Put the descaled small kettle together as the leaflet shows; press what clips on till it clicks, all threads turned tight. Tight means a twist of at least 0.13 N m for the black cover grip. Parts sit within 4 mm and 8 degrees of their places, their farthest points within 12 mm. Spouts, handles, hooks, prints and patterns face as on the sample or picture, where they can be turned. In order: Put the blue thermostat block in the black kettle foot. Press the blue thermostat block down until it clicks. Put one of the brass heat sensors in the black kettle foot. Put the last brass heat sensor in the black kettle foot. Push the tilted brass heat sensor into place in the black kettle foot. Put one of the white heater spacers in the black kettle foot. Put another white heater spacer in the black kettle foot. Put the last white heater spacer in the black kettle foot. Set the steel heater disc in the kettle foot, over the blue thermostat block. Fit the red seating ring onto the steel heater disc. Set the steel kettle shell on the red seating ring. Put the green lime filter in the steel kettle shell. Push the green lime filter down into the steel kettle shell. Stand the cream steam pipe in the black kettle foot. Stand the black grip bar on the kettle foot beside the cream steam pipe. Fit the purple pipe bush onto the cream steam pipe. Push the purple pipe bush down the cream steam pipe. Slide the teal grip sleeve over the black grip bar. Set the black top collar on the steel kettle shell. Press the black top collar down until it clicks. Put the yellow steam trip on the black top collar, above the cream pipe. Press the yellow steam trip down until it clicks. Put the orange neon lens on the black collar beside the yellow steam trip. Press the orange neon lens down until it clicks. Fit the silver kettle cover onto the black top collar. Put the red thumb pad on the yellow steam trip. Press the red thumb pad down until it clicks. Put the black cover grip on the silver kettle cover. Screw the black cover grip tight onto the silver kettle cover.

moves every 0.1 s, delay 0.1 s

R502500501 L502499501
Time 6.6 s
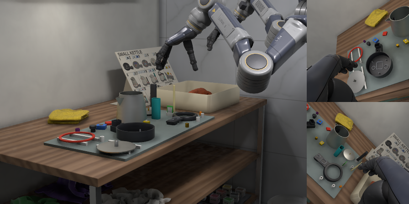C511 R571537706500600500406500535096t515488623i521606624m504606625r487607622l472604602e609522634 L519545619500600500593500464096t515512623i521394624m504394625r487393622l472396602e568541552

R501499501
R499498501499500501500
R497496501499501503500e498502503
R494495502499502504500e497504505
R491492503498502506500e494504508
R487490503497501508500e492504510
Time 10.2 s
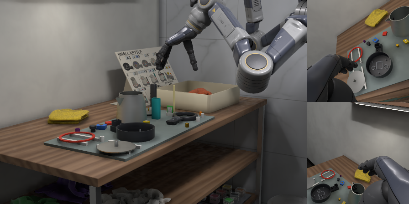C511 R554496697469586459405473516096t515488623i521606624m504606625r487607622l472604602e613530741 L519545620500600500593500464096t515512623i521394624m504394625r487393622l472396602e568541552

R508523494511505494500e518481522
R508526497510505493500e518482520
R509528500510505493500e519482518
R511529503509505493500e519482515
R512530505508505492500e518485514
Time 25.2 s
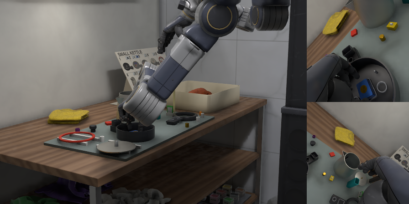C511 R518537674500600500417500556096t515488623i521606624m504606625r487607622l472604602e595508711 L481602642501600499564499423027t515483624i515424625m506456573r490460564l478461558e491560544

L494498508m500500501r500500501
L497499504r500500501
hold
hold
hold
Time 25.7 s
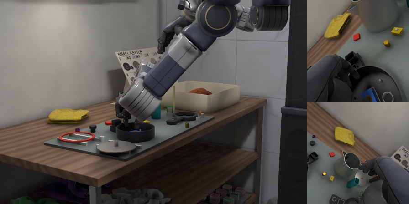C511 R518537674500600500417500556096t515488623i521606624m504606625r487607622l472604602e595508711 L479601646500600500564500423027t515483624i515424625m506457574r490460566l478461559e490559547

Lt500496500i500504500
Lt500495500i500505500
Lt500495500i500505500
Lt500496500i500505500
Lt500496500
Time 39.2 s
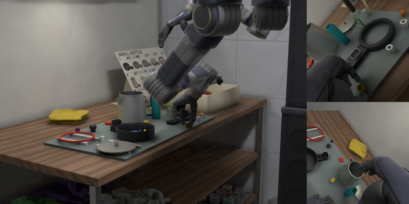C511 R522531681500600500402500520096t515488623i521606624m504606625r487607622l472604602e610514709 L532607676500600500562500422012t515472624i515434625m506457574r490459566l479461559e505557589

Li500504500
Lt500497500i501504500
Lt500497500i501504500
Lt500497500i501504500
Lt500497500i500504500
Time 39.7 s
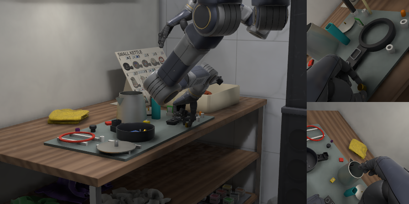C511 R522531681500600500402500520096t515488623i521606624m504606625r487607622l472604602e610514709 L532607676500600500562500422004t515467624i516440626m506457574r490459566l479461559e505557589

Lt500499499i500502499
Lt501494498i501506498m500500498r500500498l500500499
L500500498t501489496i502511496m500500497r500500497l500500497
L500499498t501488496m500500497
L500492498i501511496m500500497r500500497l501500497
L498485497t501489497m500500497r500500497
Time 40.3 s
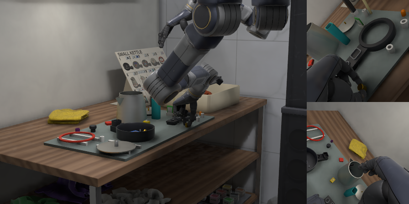C511 R522531681500600500402500520096t515488623i521606624m504606625r487607622l472604602e610514709 L532607676500600500562500422002t515466623i516441625m506457571r490459563l479461557e505557589

L487481489m500500497l501499498
L475481480m500500497r500500497l500500498e481501479
R500500497 L466485472e478503470
L463489468m500500497r499499497l500500498e480506463
L462492468e484506461
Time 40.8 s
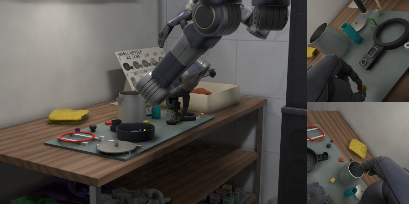C511 R522532681500600500402500520096t515488623i521606624m504606625r487607622l472604602e609514709 L520598667500600500562500422002t515466624i516441625m507456567r491460559l479460554e496558576

L462492468m500500497l500499498e487504460
L462492468e489503460
L461492468m500499498r500499499l500499499e491502461
L461492468e493500462
L461492468e495498463
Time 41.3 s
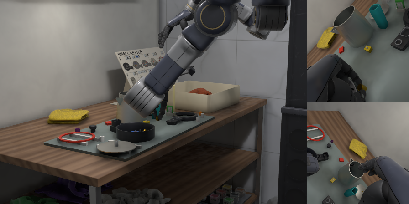C511 R522532681500600500402500520096t515488623i521606624m504606625r487607622l472604602e610514709 L499594650500600500562500422003t515466624i516441625m507456563r490458557l478459551e491560553

L461494468r500499499e496497463
L463498469e499496465
L469512475e505500470
L477525481e510504477
L488526489e509505486
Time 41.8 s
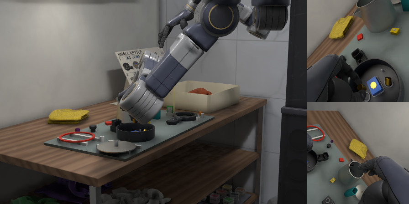C511 R521532681500600500402500520096t515488623i521606624m504606625r487607622l472604602e610514709 L479596635500600500562500422003t515466624i516441625m507455563r490457556l478459551e492560535

L496519496
L500510499
hold
hold
hold
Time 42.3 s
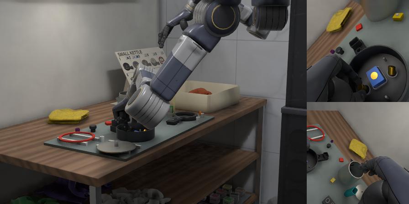C511 R522532681500600500402500520096t515488623i521606624m504606625r487607622l472604602e610514709 L477603633500600500562500422003t515466624i516441625m507455563r490457556l478459551e494561534

L501502499501500501500
L501505499502500501500
L501507498
L501506499
L500504499
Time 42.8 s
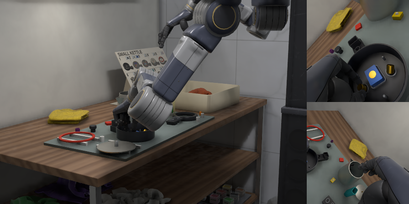C511 R522532681500600500402500520096t515488623i521606624m504606625r487607622l472604602e610514709 L477606633499600502562502422003t515466624i516441625m507455563r490457556l478459551e496562533

hold
hold
hold
Lt501495499i501505499
Lt501500500i500501500
Lt500501500i500499500
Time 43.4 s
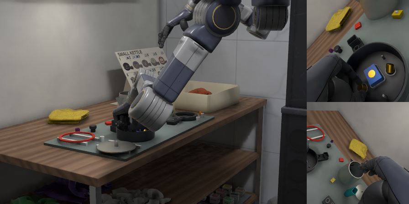C511 R521532681500600500402500520096t515488623i521606624m504606625r487607622l472604602e610514709 L477606633499600502562502422004t515467624i516441625m507455563r490457556l478459551e496562533

Lt500502500i500498500
hold
hold
Li500499500m500500502r500501502l500501502
Lt500501500i499498500m500501505r500500504l500501503
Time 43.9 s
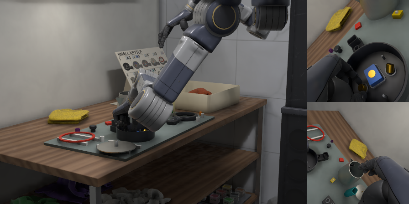C511 R521532681500600500402500520096t515488623i521606624m504606625r487607622l472604602e610514709 L477606633499600502562502422007t515469624i516439625m507455563r490457556l478459551e496562533

Li499498500m500501504r500501504
Lt500502500m500501507r500502507l501501505
L501496499i500499500m500500504
L501491499m499499504r500501504l501501504
L504487504m499500502r500500502l500500502
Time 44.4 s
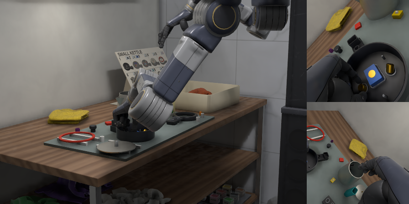C511 R521532681500600500402500520096t515488623i521606624m504606625r487607622l472604602e610514709 L477605633499600502562502422009t515470624i515436625m507457571r490460565l479461557e496562533

L511486512m500500502l500500502
L519489520499500499500m500500502l500500501e491497525
L523494526m500500502e491497531
L520500523
L513505514
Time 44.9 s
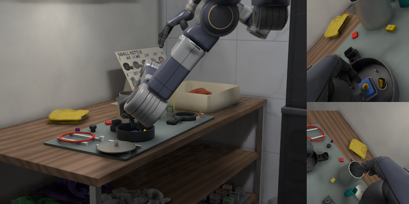C511 R521532681500600500402500520096t515488623i521606624m504606625r487607622l472604602e610514709 L485600643500600501562500422009t515471624i515435625m506457574r490460566l479461560e493561545

L506506505500500500500
hold
hold
hold
hold
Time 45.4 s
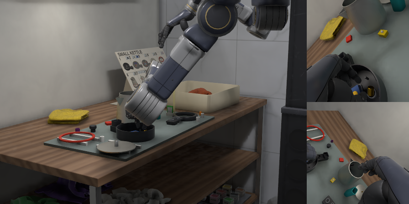C511 R522532681500600500402500520096t515488623i521606624m504606625r487607622l472604602e610514709 L488602645500600500562500422009t515471624i515435625m506457574r490460566l479461560e493562547

L501503499
L501506499
L500506499
L500505499
L501504498
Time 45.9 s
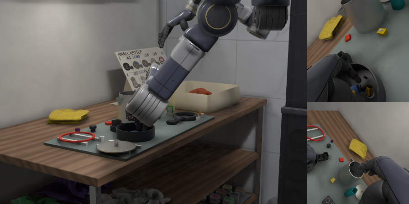C511 R522532681500600500402500520096t515488623i521606624m504606625r487607622l472604602e610514709 L488604646500600500562500422009t515471624i515435625m506457574r490460566l479461560e494563546

L501503498
L500502498
L500502498t500500501
L501502499
L501501500
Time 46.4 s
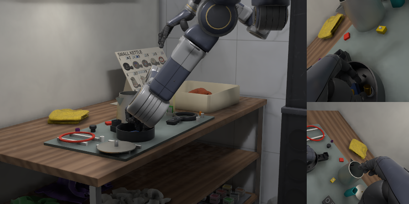C511 R522532681500600500402500520096t515488623i521606624m504606625r487607622l472604602e610514709 L488606645500600500562500422010t514471624i515435625m506457574r490460566l479461560e495563546

hold
L500500500
hold
hold
Lt501500499
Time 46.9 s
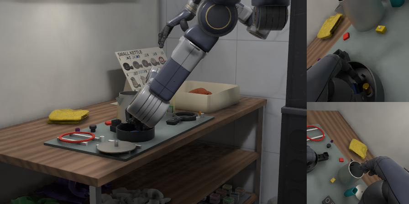C511 R522532681500600500402500520096t515488623i521606624m504606625r487607622l472604602e610514709 L488606646500600500562500422010t515471625i515435625m506457574r490460566l479461560e495563546

hold
L501499498
L501499497
L501498496
L501496495
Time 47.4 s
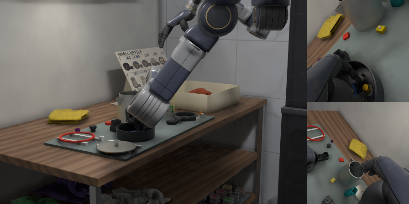C511 R522532681500600500402500520096t515488623i521606624m504606625r487607622l472604602e610514709 L488606645500600500562500422010t515471624i515435625m506457574r490460566l479461560e495563545

L501493496
L501490497
L501492498
hold
hold
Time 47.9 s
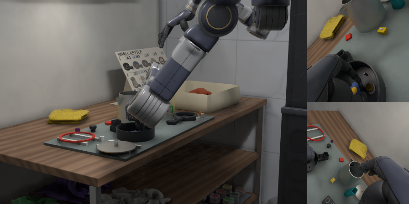C511 R522532681500600500402500520096t515488623i521606624m504606625r487607622l472604602e610514709 L488603644500600500562500422010t515471624i515435625m506457574r490460566l479461560e495563545

hold
L500492499500501500500t500506501i500494500
L499484498500503500500e490492501
L492477495500508500500e484487495
L482476491500513500500e482483487
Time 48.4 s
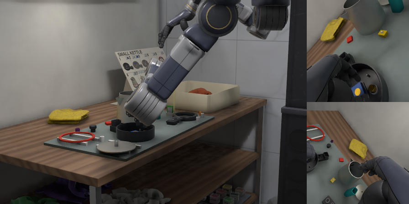C511 R522532681500600500402500520096t515488623i521606624m504606625r487607622l472604602e610514709 L487597643500600500557500418018t515476625i515430625m506457574r490460566l479461560e491560544

L468486485500515500500e484481478
L458499480500516500500e487481473
L454506478500516500500e488481474
L454507478500516500500
L457508480500515500500
